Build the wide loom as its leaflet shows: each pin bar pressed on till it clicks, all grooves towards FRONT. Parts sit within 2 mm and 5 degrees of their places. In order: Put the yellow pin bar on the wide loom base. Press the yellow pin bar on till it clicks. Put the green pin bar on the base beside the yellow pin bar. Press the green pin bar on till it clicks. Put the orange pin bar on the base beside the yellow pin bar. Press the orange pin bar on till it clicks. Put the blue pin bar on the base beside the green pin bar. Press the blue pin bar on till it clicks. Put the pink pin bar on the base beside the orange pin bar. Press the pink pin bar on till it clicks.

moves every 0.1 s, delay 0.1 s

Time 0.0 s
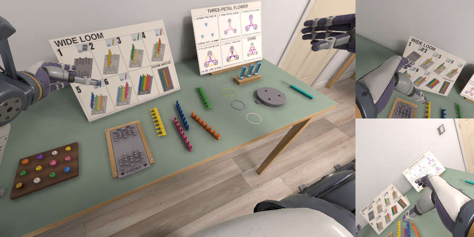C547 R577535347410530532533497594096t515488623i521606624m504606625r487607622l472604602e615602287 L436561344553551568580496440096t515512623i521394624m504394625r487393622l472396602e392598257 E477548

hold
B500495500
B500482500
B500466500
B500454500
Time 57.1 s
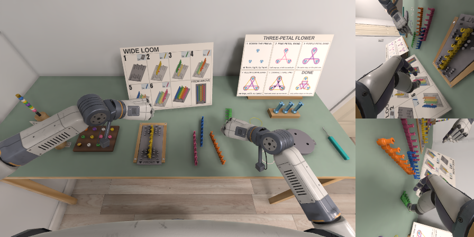C553 R559648348514571569402500520025t515519625i515575626m506543574r490540566l479538559e605623237 L468625353502569572400498505006t515468624i515438626m506456574r490460566l479460559e380592271 E500553

L500496505
L500499501503501499500
hold
L500501500
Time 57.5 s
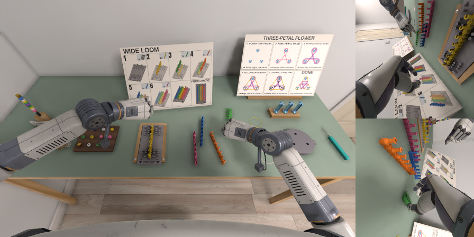C553 R559649348514571569402500520025t515519625i515575626m506543574r490540566l479538559e604623237 L468623355506561579400500508006t515468624i515438626m506456574r490460566l479460559e379593269 E500553

hold
hold
hold
R501499501
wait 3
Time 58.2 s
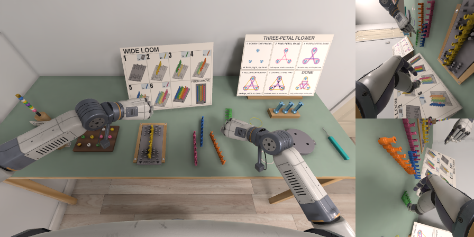C553 R559648349514571569402500520025t515519625i515575626m506543574r490540566l479538559e604623237 L468623355506561579400500508006t515468624i515438626m506456574r490460566l479460559e379593269 E500553

R501506502
R501512505500499499500
R501513506
R501512506
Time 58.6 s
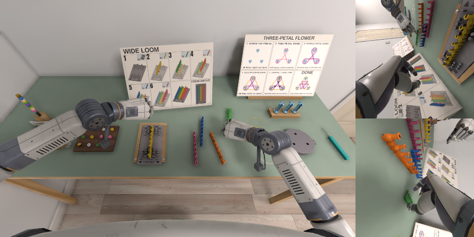C553 R560651350514570570402501519025t515519625i515575626m506543574r490540566l479538559e604623238 L468623355506561579400500508006t515468624i515438626m506456574r490460566l479460559e379593269 E500553

R501511505
R501510505
R501507503
hold
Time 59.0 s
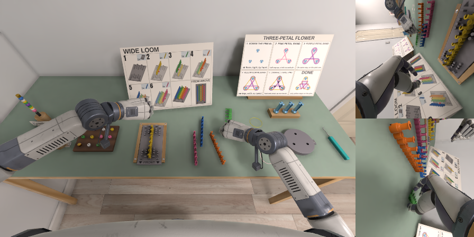C553 R560656352514570570402501519026t515519625i515575626m506543574r490540566l479538559e604623239 L468623355506561579400500508006t515468624i515438626m506456574r490460566l479460559e379593269 E500553

hold
Rt500506500i500494500
hold
R500501500t501506500
Rt501505500i501493500
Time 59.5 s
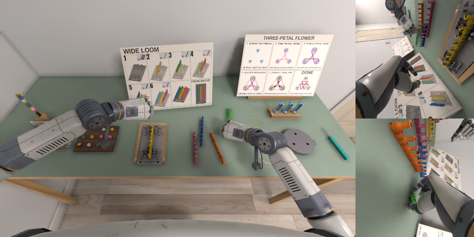C553 R560656352514570570402501519021t514522625i514573626m506543574r490540566l479538559e604623240 L468623355506561579400500508006t515468624i515438626m506456574r490460566l479460559e379593269 E500553

Rt501505500i501493500
Rt501505500i501493500
Rt501505500i501492500
Rt501505499i501492499
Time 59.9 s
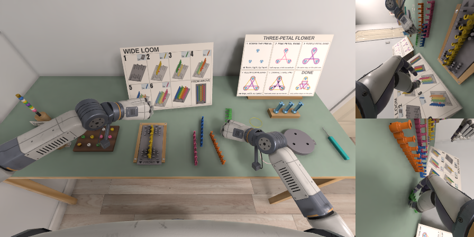C553 R560655352514570570402500519013t515527625i515568626m506543574r490540566l479538559e604623240 L468623355506561579400500508006t515468624i515438626m506456574r490460566l479460559e379593269 E500553

Rt500501499i500495499
Rt501506498i501492497r500500499l500501500
Rt501510497i502488496m500500497r500500497l500501498
Rt501514497i502486496l501500497
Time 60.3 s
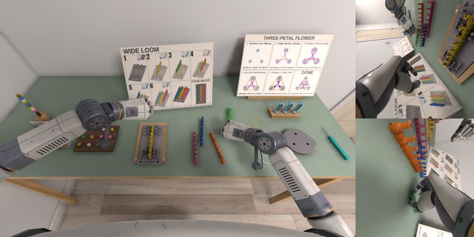C553 R560656352514570570402500519011t515528624i515565626m506543574r490540566l479539559e604623240 L468623355506561579400500508006t515468624i515438626m506456574r490460566l479460559e379593269 E500553

Rt501513497i502487496m500500497r500500497l501501497
Rt501512497m500500497r500500497l501501497
Rm500500497r500500497
Rm500500497r500500497l500500498
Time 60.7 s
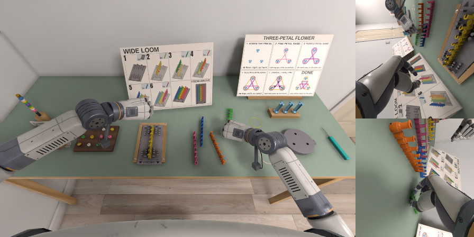C553 R560656352514570570402500519008t515530624i515564625m506543569r490540561l479540555e604623240 L468623355506561579400500508006t515468624i515438626m506456574r490460566l479460559e379593269 E500553

Rm500500497r500501497l500500498
Ri502490498l501499501
hold
hold
Ri501490497l501500502
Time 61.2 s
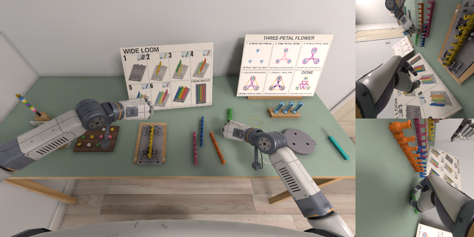C553 R560655352514570570402500519008t515531624i515564626m506543566r490541559l479539555e604623240 L468623355506561579400500508006t515468624i515438626m506456574r490460566l479460559e379593269 E500553

Rl501499501
Ri501492498l501499501
hold
hold
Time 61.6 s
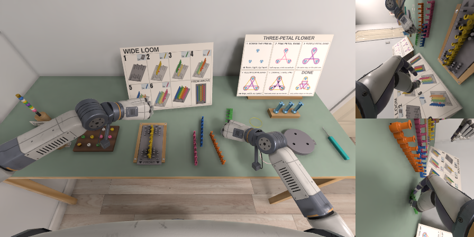C553 R560655352514570570402500519008t515531624i515564626m506543566r490541559l480538556e604623240 L468623355506561579400500508006t515468624i515438626m506456574r490460566l479460559e379593269 E500553

hold
hold
R500491500e498501501
R500481500
R500476501
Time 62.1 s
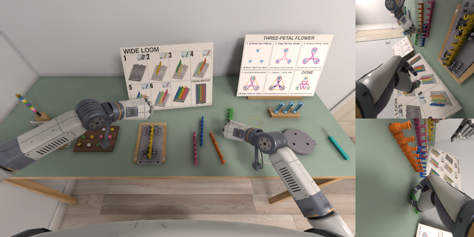C553 R560654352514571569402501519007t515532624i515565626m506543566r490541559l480538556e603623240 L468623355506561579400500508006t515468624i515438626m506456574r490460566l479460559e379593269 E500553

R500478500
R500487500
R500496500
hold
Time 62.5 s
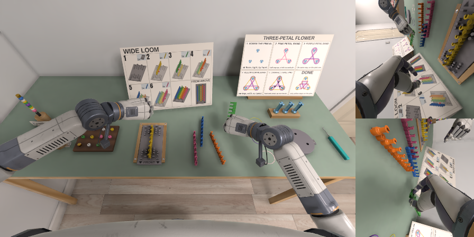C553 R560646352514570570402501519006t515533624i515565626m506543566r490541559l480538556e605623241 L468623355506561579400500508006t515468624i515438626m506456574r490460566l479460559e379593269 E500553

R500500500
R500498500 L501499499499500500500
R500487500 L505497495495501497500
R499476499500500501500 L510495490489502494500
R491469493500498507500e503498501 L515493485484502491500
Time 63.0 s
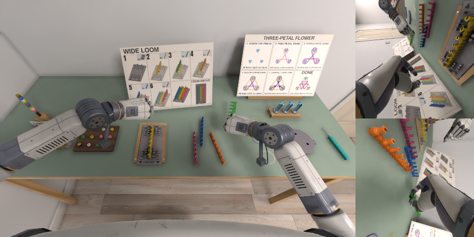C553 R560644352514571569402501519006t515533624i515565626m506543566r490541559l480538556e605622242 L469623354508563577400502508006t515468624i515438626m506456574r490460566l479460559e379592269 E500553

R481470486501497513500 L518491482481503490500
R472479479501495518500 L520490480479504489500
R467490476501494522500 L520490480479504488500
R465497475502493524500e489507473 L520490480478503488500
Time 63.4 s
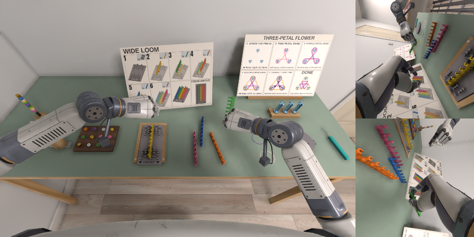C553 R553632347500571570402485515006t515533624i515565626m506543566r490541559l480538556e606622239 L477620347521579558402518510006t515468624i515438626m506456574r490460566l479460559e380591273 E500553

R465498475502494524500e485508472 L519491481479503489500
R466498475502494524500e481508474 L519491482479504489500
R465498474502493524500e476509475 L519492482479504488500
R464499474502493524500e468512475 L521496483480503489500
